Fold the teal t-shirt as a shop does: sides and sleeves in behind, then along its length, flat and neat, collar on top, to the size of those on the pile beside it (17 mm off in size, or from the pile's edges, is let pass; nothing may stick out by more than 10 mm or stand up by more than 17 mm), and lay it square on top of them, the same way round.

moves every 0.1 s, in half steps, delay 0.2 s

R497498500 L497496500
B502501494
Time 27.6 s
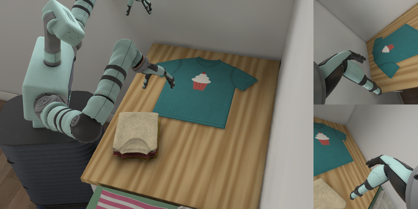C546 R487728494500600500600500505081t513490603i518589604m503590605e434705427 L465722608500600500400500495081t513510603i518411604m503410605e406715661

B508502479
B516503462
B521503450
B522503446
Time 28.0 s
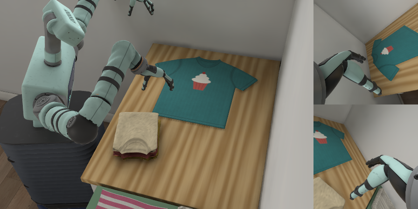C546 R486728490500600500600500500081t513490603i518589604m503590605e432705426 L469721604500600500400500500081t513510603i518411604m503410605e411715660

B520503450
R490492497 B515503462
B508502480
hold
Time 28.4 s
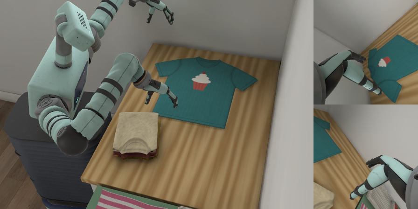C546 R489729471499600500599501485081t513490603i518589604m503590605e424705417 L490722587499600500401499515081t513510603i518411604m503410605e439716651

hold
hold
hold
hold
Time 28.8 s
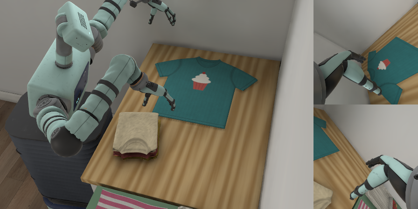C546 R487728469500600500598500483081t513490603i518589604m503590605e421705415 L491721585500600500401500517081t513510603i518411604m503410605e445715649

hold
hold
R503498507 L505500503
R512502516500502500500 L519506508500502500500
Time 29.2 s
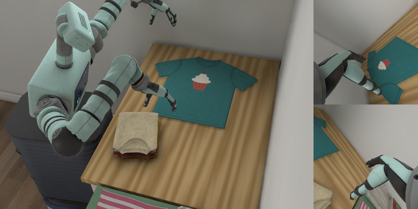C546 R488728469500600500599500483081t513490603i518589604m503590605e421705415 L491722585500600500401500517081t513510603i518411604m503410605e445715649

R523508522500504500500t500505501i500497501m500498500 L536512513500504500500t500495501i500503501m500502500
R529510530500504500500t500502501i500498501 L545516515500504500500t500498501i500502501
R534514537500504500500t500507502i500495502m500496500 L552520517500504500500t500493502i500505502m500504500
R537516540499504498500t500501500i500498500 L556522519500504497500t500499500i500502500
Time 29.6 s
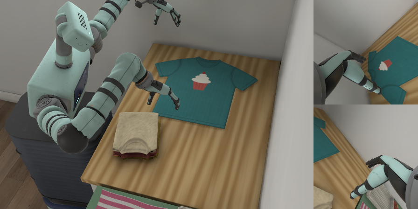C546 R492730473499600500598501481081t513492604i518588605m503589605e425705418 L497724587499600500402499519081t513508604i518412605m503411605e446717649

R538520541500504497500i500499500 L559526519500504497500i500501500
R537522540502504499500t500499500i500500499m500498500 L558528518500504500500t500501500i500500499m500502500
R536524535500504500500 L555530518500506500500
R536526535500504497500t500501500i500499500m500498500 L554532516t500499500i500501500m500502500
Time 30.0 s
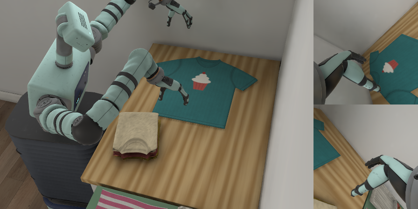C546 R501734482500600500597500478078t513494604i518585605m503585605e435705425 L511730591499600500402499522078t513506604i518415605m503415605e449722649

R533528535500504497500t500505501i500497501 L550532514500504497500t500495501i500503501
R531528532500504500500t500501500i500498500m500498500 L548532513500504497500t500499500i500502500m500502500
R529530530502504499500t500503500i500497500 L548534513502504499500t500498500i500503500
R531532529500504497500t500508501i500494501m500497500 L547536511t500492501i500506501m500503500
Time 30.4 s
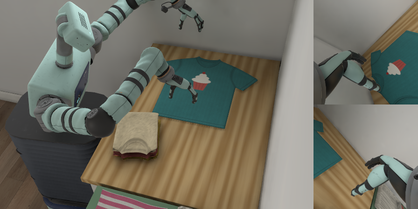C546 R509741490499600500597500474074t513496605i518583606m503583605e443707433 L523738595499600500403499526074t513504605i518417605m504417605e453727647

R530534527t500499500i500499500m500499500 L544538511500502497500t499500500i500501500m500501500
R527534527500502500500t500505500i500496500m500497500 L543538509500504497500t500495500i500504500m500503500
R526534526502502499500t500498499i500502499m500499500 L542538508t500502499i500498499m500501500
R524536524502502499500t500502500i500499500m500498500 L539540507t500498500i500501500m500502500
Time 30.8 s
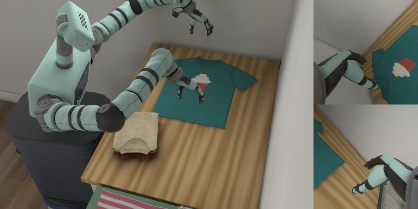C546 R517749497500600500596500472068t513499605i518579606m503581605e450710441 L534747598500600500404500528068t513500605i518421606m504419605e457733645

R525538521t500509500i500493500m500495500 L538540506500502500500t500491500i500506500m500505500
R523540520499502498500t500500499i501500500m500499500 L536540507t500500499i500501500m500501500
R521538519t500501500i500499500m500499500 L535542505t500499500i500501500m500501500
R519538521502502499500t500495499i500503500 L532542502500502497500t500504499i500497500
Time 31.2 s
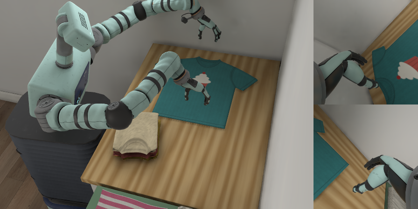C546 R523758503499600500596500471059t513505605i518574606m504577605e455715448 L544757600499600500405499530058t513495605i518425606m504423605e462739641

R519540518e518540526 L531542501
R518542516t500499500i500501500 L530544502i500499500
R516544513 L528546500
R516546513i500501500 L527546499t500499500i500501500m500501500
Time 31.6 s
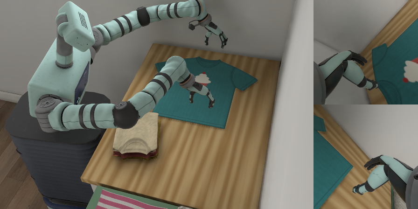C546 R528768507500600500595500469064t513501604i518577606m504578605e459722454 L552768601500600500405500531063t513498604i518423606m504422605e465745637

R514548512t500505500i500498500m500498500 L526548500t500499500
R513552510t500501500i500499500 L523552500m500501500
R512552508t500505500i500496500m500498500 L520550499m500501500
R508548507t500499500i500500499m500499500 L516546498
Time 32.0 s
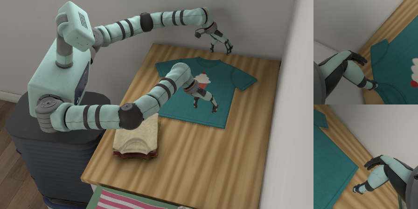C546 R532779510500600500595500469061t513504605i518576606m504577605e461729459 L559779602500600500405500531062t513498604i518424605m504423605e468750633

R507538505i500501500e505522519 L510538497
R504528502i500501500 L509528498t500499500i500501500
R501520502 L506520498
R500514500 L500512497
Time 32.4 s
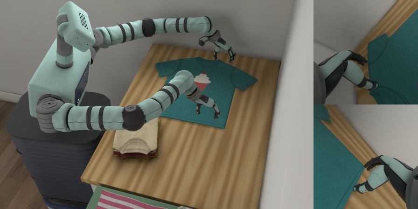C546 R535790512500600500595500469060t513504605i518576605m504576605e462735462 L563790601500600500405500531061t513498604i518424606m504424605e470755629

R497506500 L499504498
R497500500
hold
hold
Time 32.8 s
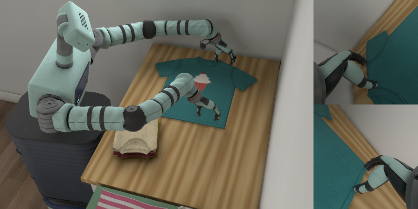C546 R535793512500600500595500469060t513503605i518576605m504576605e463737463 L564793601500600500405500531060t513497604i518424605m504424605e471757627

L496496498
hold
R496494498
R495492497
R495494497
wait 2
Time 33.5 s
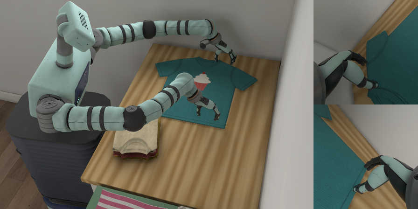C546 R535792512500600500595500469060t513503605i518576605m504576605e463737463 L564793601500600500405500531060t513497604i518424605m504424605e471757627

R498508497 L498504497
R499518498 L498514497
R499520498 L498518497
R499518498 L498516497
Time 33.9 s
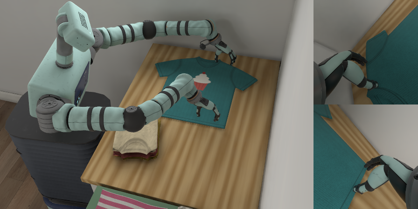C546 R535794512500600500595500469060t513503605i518576605m504576605e463737463 L564794601500600500405500531060t513497604i518424605m504424605e471758627

R499510498 L496508498
hold
hold
hold
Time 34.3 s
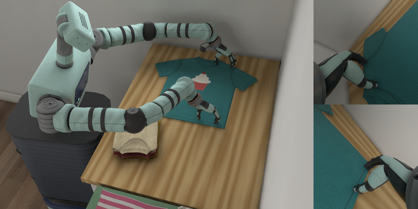C546 R535798512500600500595500469060t513503605i518576605m504576605e463740464 L564798601500600500405500531060t513497604i518424605m504424605e471759627

hold
L496494498
L495492497
L495492497
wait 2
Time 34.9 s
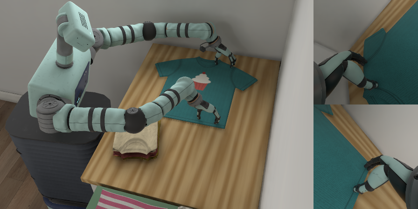C546 R535798512500600500595500469060t513503605i518576605m504576605e463740464 L564797601500600500405500531060t513497604i518424605m504424605e470759627

hold
R496500498 L496500498
R496502498 L496502498
R496502498 L496502498
R499502498 L496502498
R499502498 L496502498
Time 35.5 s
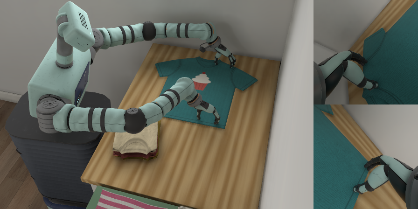C546 R535798512500600500595500469060t513503605i518576605m504576605e463740464 L564798601500600500405500531060t513497604i518424605m504424605e470760627

R496502498 L497502500
R496500498
R496500498
R497500500 L498498497
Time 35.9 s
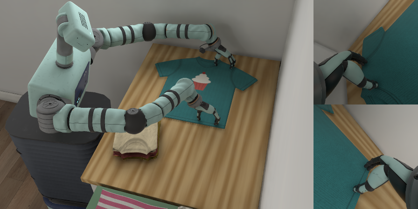C546 R535800512500600500595500469060t513503605i518576605m504576605e463741464 L563799601500600500405500531060t513497604i518424605m504424605e470760627

R499500498 L498500497
R498500497 L496500498
R496500498
L497498500
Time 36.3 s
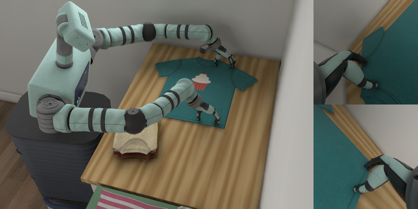C546 R535800512500600500595500469060t513503605i518576605m504575605e463741464 L564800601500600500405500531060t513497604i518424605m504424605e470761627

Lm500501500
Rt500500499
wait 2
Rm500500501 Lt500500501
hold
R498502497t500500501 L496500498
hold
L497502500t500499500i500502500m500502500
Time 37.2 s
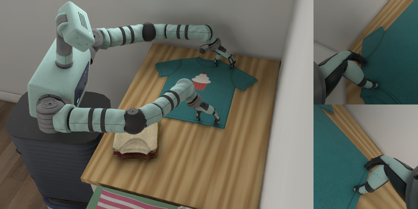C546 R535800512501600500595499469060t513503604i518576605m504576605e463741464 L563800601500600500405500531060t513497605i518424605m504424605e470761627

Rm499501500 L499502498t500493500i500506500m500504500
Lt501486499i500510500m500506500
Lt501476497i500516499m500509499
Rt500510500i500493500m500496500 Lt502474495i500517498m500511499
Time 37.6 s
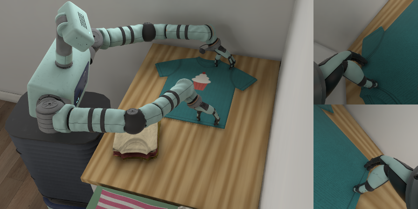C546 R535800512501600500595499469060t513503605i518576605m504576605e463742464 L563800601500600500405500531055t512495605i518428605m504426605e470761626

R499504498t501523498i499484499m500492499 Lt501483497m500511499
Rt502533494i499478497m500488498 L497500500t500495499m500509500
R496502498t502531492i499479496m500486498 Lt499502501i500502500m500504500
Rt501518495i500486497m500487499 Lt499509502i500495501m500497501
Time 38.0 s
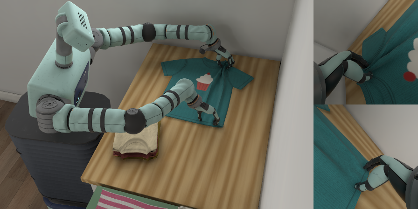C546 R535800512500600500595500469041t513515605i517565605m503570604e463742464 L563800601500600500405500531016t514470602i518444604m504439604e470761626

Rt500502500i500494499 Lt499517502i500487501m500490501
R497500500t499494503i501499501m500496501 Lt499519502i500485501m500488501
Rt499493503i500500501 Lt499517501i500486501m500490501
R499502498t499494502i500501501m500499501 Lt500514500i500490500m500493500
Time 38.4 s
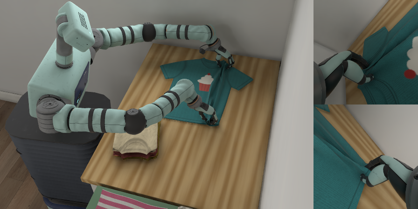C546 R535801512500600500595500469006t514535600i517551603m503556603e463742464 L563800601500600500405500531031t513481604i518438605m504436605e470761627

Rt499495502 Li500494500m499495500
Rt499495502i500502502m500500502 Lt500507500m499497501
Rt499495502i500503502 Lt500499500i500500501
Rt499490502i501508502m500506502 L499502498t500485500i500509500m500504500
